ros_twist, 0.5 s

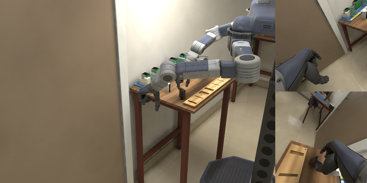R 387 120 88, 0 0 -100, 48 87 0, 26, tips 15 18 124, 15 75 126, 7 43 74, -10 41 65, -21 39 59. L 389 539 180, 0 0 -100, -96 26 0, 43, tips 15 -7 125, 15 -86 125, 6 -43 74, -10 -40 66, -21 -39 59. Base. Camera -155 1599 880, 44 -77 -46, -88 -48 -3

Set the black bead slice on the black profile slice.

right_twist: {linear: {x: -0.003, y: -0.001, z: -0.042}, angular: {x: 0.00, y: 0.00, z: 0.02}}
right_gripper: {position: 0.024}
right_thumb: {thumb_x: 0.000, thumb_y: 0.006, thumb_z: 0.000}
right_index: {index_x: 0.000, index_y: -0.005, index_z: 0.000}
right_middle: {middle_x: 0.000, middle_y: 0.000, middle_z: 0.000}
right_ring: {ring_x: 0.000, ring_y: 0.000, ring_z: 0.000}
right_little: {little_x: 0.000, little_y: 0.000, little_z: 0.000}
left_twist: {linear: {x: 0.000, y: 0.000, z: 0.000}, angular: {x: 0.00, y: 0.00, z: 0.00}}
left_gripper: {position: 0.043}
left_thumb: {thumb_x: 0.000, thumb_y: 0.000, thumb_z: 0.000}
left_index: {index_x: 0.000, index_y: 0.000, index_z: 0.000}
left_middle: {middle_x: 0.000, middle_y: 0.000, middle_z: 0.000}
left_ring: {ring_x: 0.000, ring_y: 0.000, ring_z: 0.000}
left_little: {little_x: 0.000, little_y: 0.000, little_z: 0.000}
cmd_vel: {linear: {x: 0.000, y: 0.000}, angular: {z: 0.000}}
